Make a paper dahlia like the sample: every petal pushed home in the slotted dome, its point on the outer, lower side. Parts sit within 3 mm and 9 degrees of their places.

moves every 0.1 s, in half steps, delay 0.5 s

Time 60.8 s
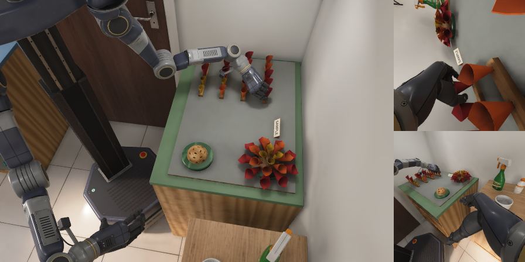C555 R430719323496572569598490516096t515488623i521606624m504606625r487607622l472604602e363691344 L563746471574567506492500600024t515480625i515426625m506456574r490460566l479461560e454701473

L498496501m500500497r500500497l501499497
L498486501i501507498m500500497r500500497l501500497
L498474501m500500497r500500497
L496472499m500500497r500500497l500500498
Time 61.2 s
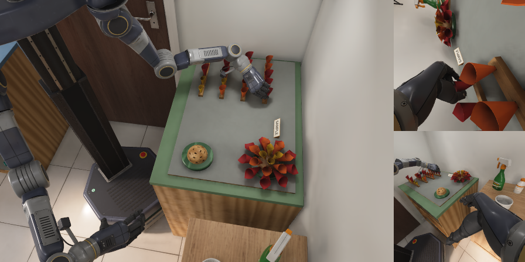C555 R430719323496572569598490516096t515488623i521606624m504606625r487607622l472604602e363691344 L564745471574567506492500600013t515473624i515433625m506456574r490460566l479461559e455700473

L493476496
L487482483502500506500m500500497r500499497l500499498
L481488468504500514500
L473492453505500519500m500500497l500499498
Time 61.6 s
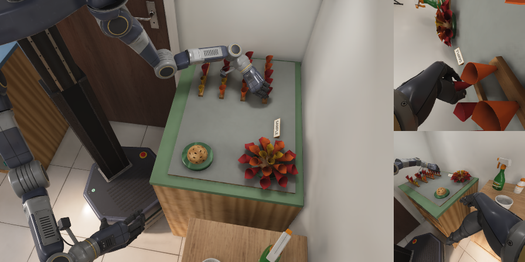C555 R430719323496572569598490516096t515488623i521606624m504606625r487607622l472604602e363691344 L564744471574567506492500600010t515471624i516435625m506456570r490460562l479461556e455700473

L464494443507500525500m500500497r499499498
L457496433508498531500
L452498422509498535500e502500493
L449500416509498535500m500499499r500498499l500499499
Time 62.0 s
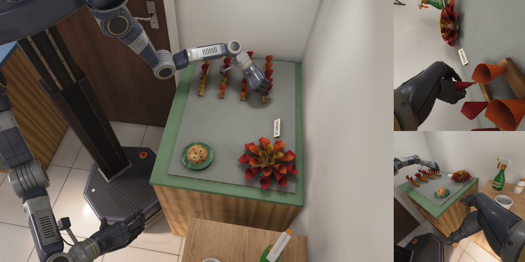C555 R430719323496572569598490516096t515488623i521606624m504606625r487607622l472604602e363691344 L563739468571570507492498600009t515470624i516436624m506456566r491459558l479460553e453701472

L447500415509498535500
L446502413507498535500
L447504415507498535500
L446506413507500535500
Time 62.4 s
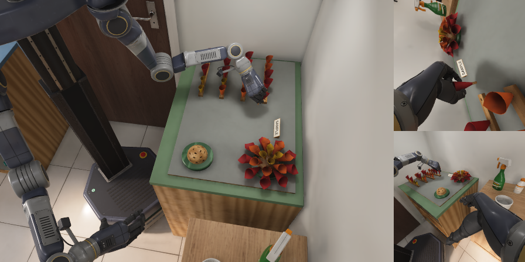C555 R430719323496572569598490516096t515488623i521606624m504606625r487607622l472604602e363691344 L556739457558581510493492599009t515470624i516436624m506456563r490459557l479459551e452702470

L446506413507500535500
L447506417507498535500
L450510418507498535500
L452510422507498535500
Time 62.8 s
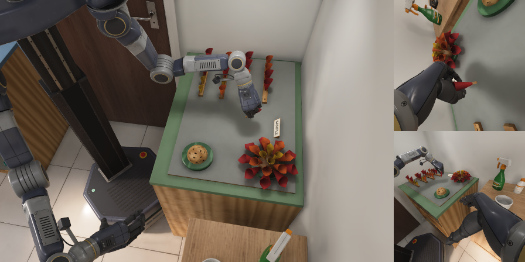C555 R430719323496572569598490516096t515488623i521606624m504606625r487607622l472604602e363691344 L544740438535592517494484599009t515469624i516436624m506455562r490457556l478458550e454702467

L455510425507500535500
L462508434507500533500
L467508445506498530500
L471506454505498526500
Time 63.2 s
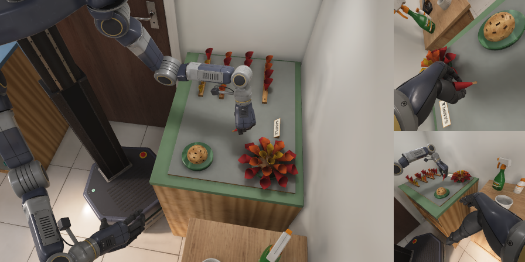C555 R430719323496572569598490516096t515488623i521606624m504606625r487607622l472604602e363691344 L530742417506597524500476597008t515469623i516436624m506455562r490457556l478458550e462698460

L475506461504500522500
L480506470502500516500
L482504478503500510500
L482502488501500504500
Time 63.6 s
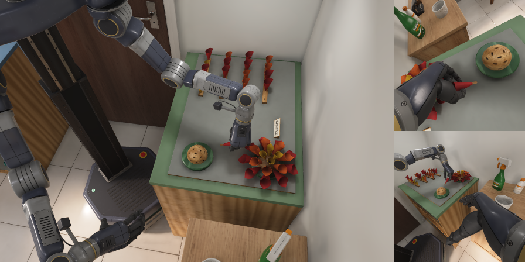C555 R430719323496572569598490516096t515488623i521606624m504606625r487607622l472604602e363691344 L521745403483594529506471596008t515469623i516436624m506455562r490457556l478458550e469694452

L484502500
L489502505
L493500504
hold
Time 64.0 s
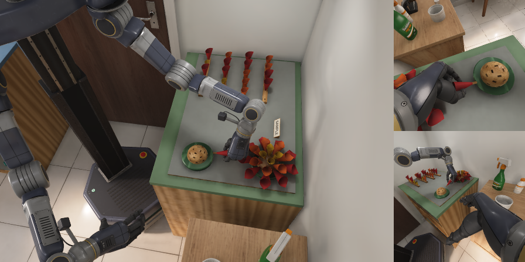C555 R430719323496572569598490516096t515488623i521606624m504606625r487607622l472604602e363691344 L515746394467589532510469595008t515469623i516437624m506455562r490457556l478458550e474688444

L496500501
hold
hold
hold
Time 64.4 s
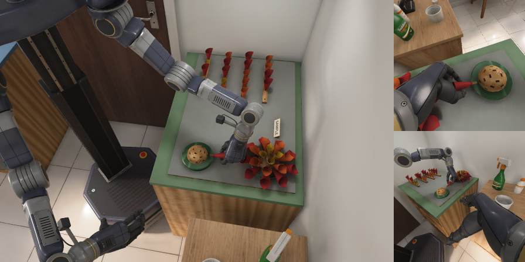C555 R429719323496572569598490516096t515488623i521606624m504606625r487607622l472604602e363691344 L512747392465588533511469594008t515469623i516437624m506455562r490457556l478458550e473689444

L494498502501498502500
L492500502502496501500
L492502502
L492502502502498499500
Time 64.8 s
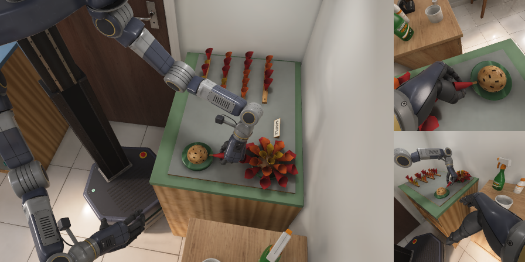C555 R430719323496572569598490516096t515488623i521606624m504606625r487607622l472604602e363691344 L512747392465588533511469594008t515469623i516437624m506455562r490457556l478458550e473689444

L492500502
L493500504
L493500504
hold
L494498502
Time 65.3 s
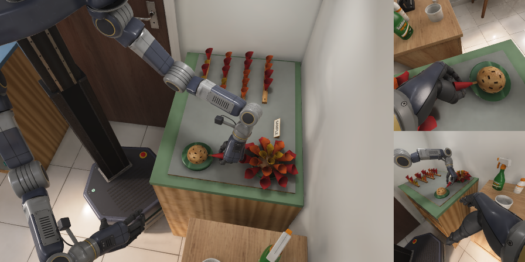C555 R430719323496572569598490516096t515488623i521606624m504606625r487607622l472604602e363691344 L511748392464587533510468594008t515469623i516437624m506455562r490457556l478458550e472690444

hold
hold
hold
L494500502
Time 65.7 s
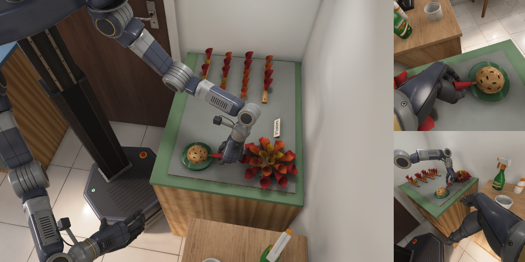C555 R429719323496572569598490516096t515488623i521606624m504606625r487607622l472604602e363691344 L509748393464587533509468594008t515469623i516437624m506455562r490457556l478458550e471691445

L492500502
L491502504
L488500503
L486500504
L488502503
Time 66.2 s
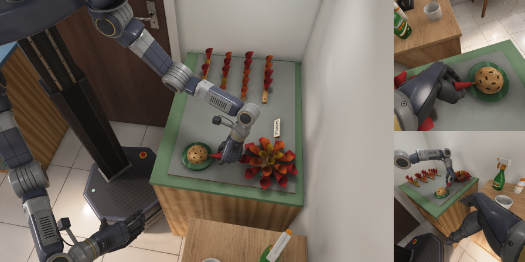C555 R429719323496572569598490516096t515488623i521606624m504606625r487607622l472604602e363691344 L509748393464587533509468594008t515469623i516437624m506455562r490457556l478458550e470692445

L490502503
hold
Lt500494499
hold
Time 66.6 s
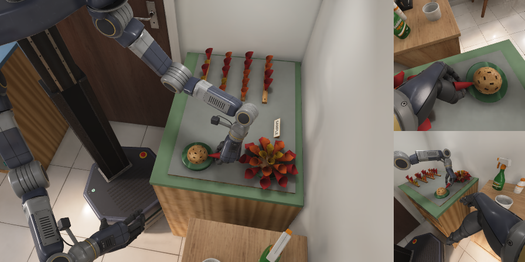C555 R429719323496572569598490516096t515488623i521606624m504606625r487607622l472604602e363691344 L507749393464587533509468594008t515469623i516437624m506455562r490457556l478458550e469693446

hold
Li501506499
hold
hold
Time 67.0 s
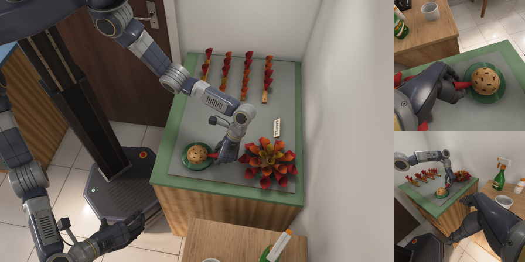C555 R429719323496572569598490516096t515488623i521606624m504606625r487607622l472604602e363691344 L506749393464587533509468594008t515469623i516437624m506455562r490457556l478458550e468694446

Lt500497499i500503499
Lt500499500i500500499
Lt500502500i500498500
Lt500503500i500497500
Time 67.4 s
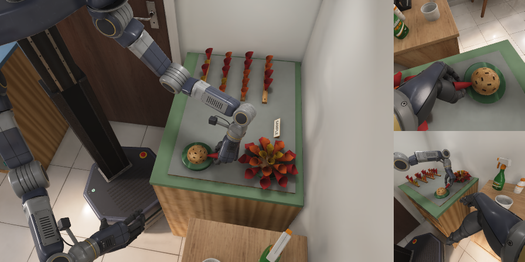C555 R430719323496572569598490516096t515488623i521606624m504606625r487607622l472604602e363691344 L506749393464587533509468594007t515468624i516437624m506455562r490457556l478458550e468694446

Lt500504500i500496500
Lt501510500i500492500m500501503r500501502l500501501
Li500493501m500501507r500504503l500501503
Lt501507500m500502507r500501505l501502506
Lt500504501i499497501m500501507r500501504l500500504
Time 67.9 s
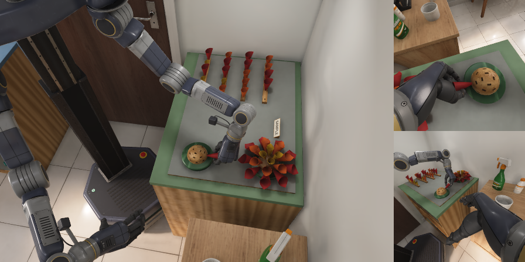C555 R429719323496572569598490516096t515488623i521606624m504606625r487607622l472604602e363691344 L506749393464587533509468594009t514469624i516435624m506455562r490457556l478458550e468694446

Lm500500505r500499505l500501502
L498492501m500499504r500501505l500500502
L501480496
L504468493r500500502
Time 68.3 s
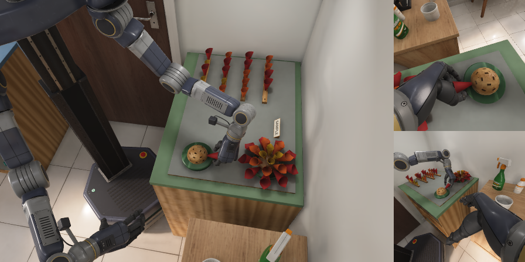C555 R429719323496572569598490516096t515488623i521606624m504606625r487607622l472604602e363691344 L506749393464587533509468594021t515478624i516428624m506456565r490458557l478459552e468694446

L506460490r500500501l500500502
L510454499501498498500
L514452515502498491500e510494514
L519450534504496482500l501500501
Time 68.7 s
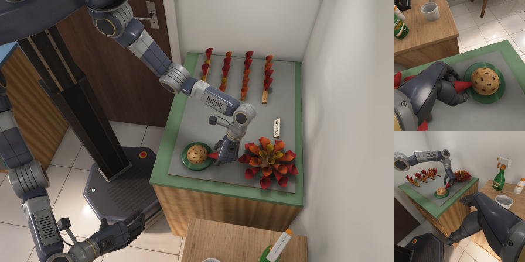C555 R429719323496572569598490516096t515488623i521606624m504606625r487607622l472604602e363691344 L506749393464587533509468594026t515482625i515425625m506457573r490459564l478461556e468694446

L526450553506494476500
L534454567506494469500
L541462578505494465500
L547472583503492466500
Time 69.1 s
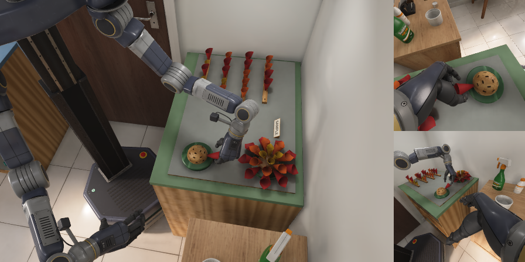C555 R430719323496572569598490516096t515488623i521606624m504606625r487607622l472604602e363691344 L508739392465588534507467594026t515482625i515425625m506456574r490460566l478460559e470692447

L551480584503492466500
L553490585503494466500
L553498585502494467500
L554504587502492468500
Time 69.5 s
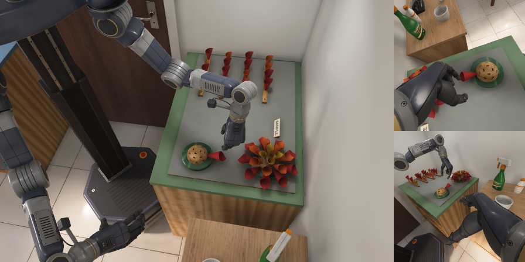C555 R429719323496572569598490516096t515488623i521606624m504606625r487607622l472604602e363691344 L514730403480591535498463593026t515482625i515425625m506456574r490460566l479460559e468694453

L554510587502492468500
L551514586500494467500
L550516586499492465500
L550520586499492465500
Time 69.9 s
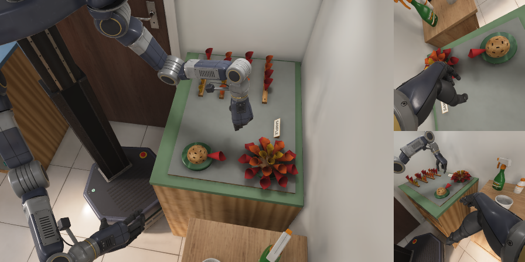C555 R430719323496572569598490516096t515488623i521606624m504606625r487607622l472604602e363691344 L528726424504593537481464592026t515482625i515425625m506456574r490460566l479460559e461698463

L548522587497492466500
L543524586497490466500
L540524582497490466500e467510509
L536522575497490466500
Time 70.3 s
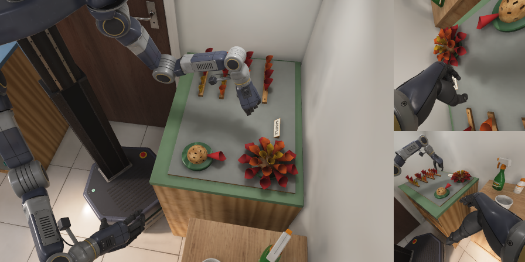C555 R430719323496572569598490516096t515488623i521606624m504606625r487607622l472604602e363691344 L541728443525589538468471590026t515482625i515425625m506456574r490460566l479460559e453702467

L532520568498490468500
L528518559497492472500
L522518552498494478500
L518516543500496484500
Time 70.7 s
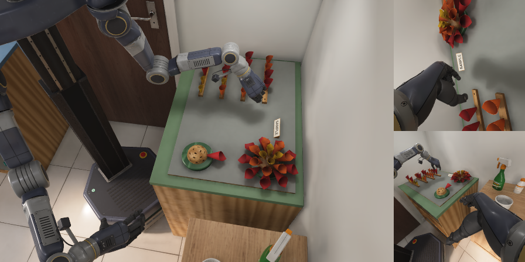C555 R430719323496572569598490516096t515488623i521606624m504606625r487607622l472604602e363691344 L551733460542582539456480588026t515482625i515425625m506456574r490460566l479460559e448704468

L514514531500496492500
L513518519499498496500
L514522513
L513520511
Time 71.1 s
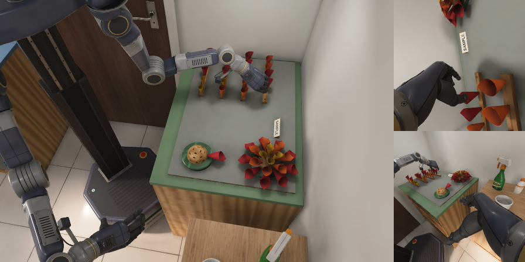C555 R430719323496572569598490516096t515488623i521606624m504606625r487607622l472604602e363691344 L560737475557571541447494585026t515482625i515425625m506456574r490460566l479460559e443705470

L508516508
L505510505
L503504503
L501502502
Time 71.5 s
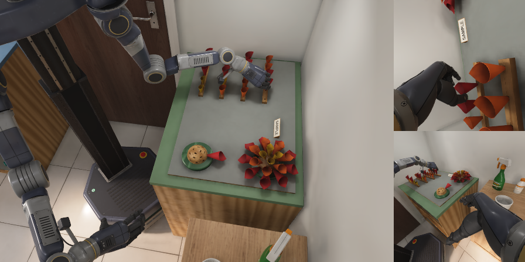C555 R430719323496572569598490516096t515488623i521606624m504606625r487607622l472604602e363691344 L564742483561567542444498583026t515482625i515425625m506456574r490460566l479460559e445704471

hold
hold
hold
Lt500490500i500509500
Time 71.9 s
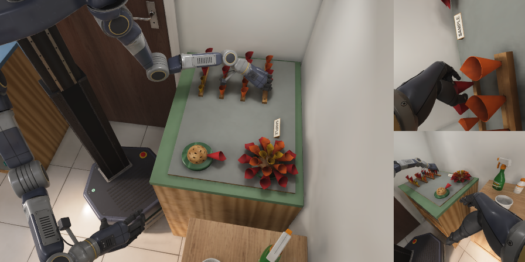C555 R430719323496572569598490516096t515488623i521606624m504606625r487607622l472604602e363691344 L567745485561567542444499583026t515482625i515425625m506456574r490460566l479460559e447703472

L496496499t500487500i500512500
Lt500487500i501513500
Lt500496499i500504499
Lt501494498i501507498m500500498r500500498l500500499
Lt501491497i501509497m500500497r500500497l500500497
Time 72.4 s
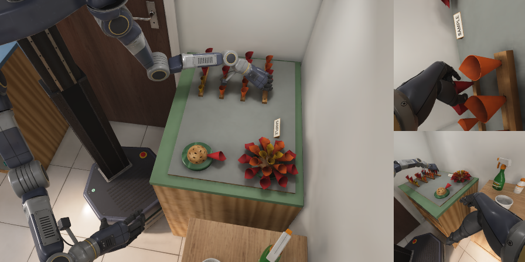C555 R430719323496572569598490516096t515488623i521606624m504606625r487607622l472604602e363691344 L567746485561567542445498583026t515482625i515425626m506456574r490460566l479460559e448703473

hold
Lt501490498i502510498m500500497r500500497l501500497
Lm500500497r500500497
Lm500500497l501499498
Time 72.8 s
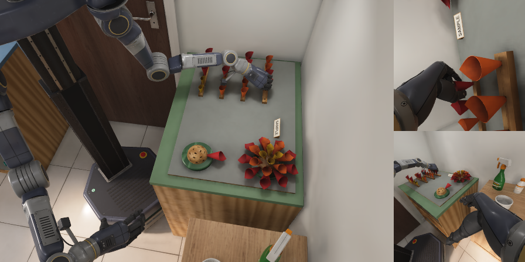C555 R430719323496572569598490516096t515488623i521606624m504606625r487607622l472604602e363691344 L567745485561567542445499583012t515472625i515434625m506456574r490460566l479460559e447703472

Lm500500497r500500497l500500498
hold
L498492501m500500497r500499497l500500498
L498478501
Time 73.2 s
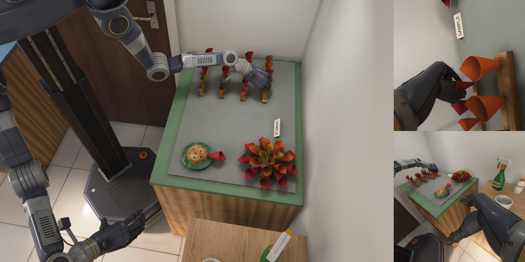C555 R430719323496572569598490516096t515488623i521606624m504606625r487607622l472604602e363691344 L567745485561567542445499583010t515471624i515435625m507456570r490460562l479460556e447703472

L498470499m500500497l500499498
L495472497r499499499
L492476486503502503500
L487478468506506509500m500499499r499499499l500499499
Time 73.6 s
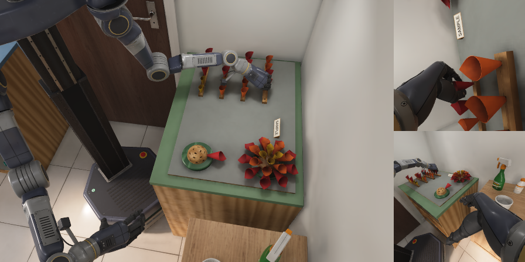C555 R430719323496572569598490516096t515488623i521606624m504606625r487607622l472604602e363691344 L567745484561567542445499583009t515470624i516436626m507456567r491460559l479460554e447703472

L482474447508510516500
L473470430512512524500
L466466416515514525500t501490497i501509497r500498499
L460464409517516526500
